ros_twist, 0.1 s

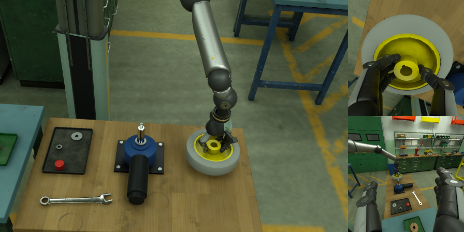R 559 -122 552, 2 100 -7, 100 -1 8, 126, tips 0 -75 145, 23 74 147, 0 74 147, -23 74 147. L 415 710 94, -1 0 -100, 60 -80 -1, 46, tips 0 33 144, 23 -20 146, 0 -30 147, -23 -23 147. Camera 1364 673 1108, -72 -9 -69, -21 97 9

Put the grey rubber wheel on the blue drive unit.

right_twist: {linear: {x: 0.000, y: 0.001, z: 0.000}, angular: {x: 0.00, y: 0.00, z: 0.00}}
right_gripper: {position: 0.126}
right_thumb: {thumb_x: 0.000, thumb_y: 0.000, thumb_z: 0.000}
right_index: {index_x: 0.000, index_y: 0.000, index_z: 0.000}
right_middle: {middle_x: 0.000, middle_y: 0.000, middle_z: 0.000}
right_ring: {ring_x: 0.000, ring_y: 0.000, ring_z: 0.000}
left_twist: {linear: {x: 0.000, y: 0.001, z: 0.000}, angular: {x: 0.00, y: 0.00, z: 0.00}}
left_gripper: {position: 0.031}
left_thumb: {thumb_x: 0.000, thumb_y: 0.000, thumb_z: 0.000}
left_index: {index_x: 0.000, index_y: 0.000, index_z: 0.000}
left_middle: {middle_x: 0.000, middle_y: 0.000, middle_z: 0.000}
left_ring: {ring_x: 0.000, ring_y: 0.000, ring_z: 0.000}
